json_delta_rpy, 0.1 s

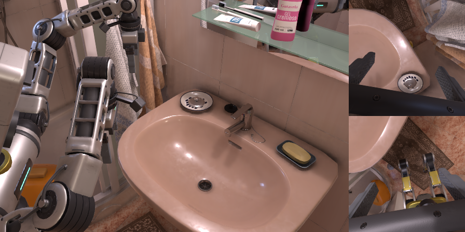R 338 45 1065, 0 0 -100, 0 -100 0, 110. L 364 453 1063, 0 0 -100, 0 100 0, 110. Camera 493 -571 1653, 1 77 -64, 100 -1 0

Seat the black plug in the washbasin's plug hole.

{"right": {"position": {"x": 0.2, "y": -0.1, "z": -12.3}}, "left": {"position": {"x": 0.0, "y": 0.0, "z": -12.3}}}
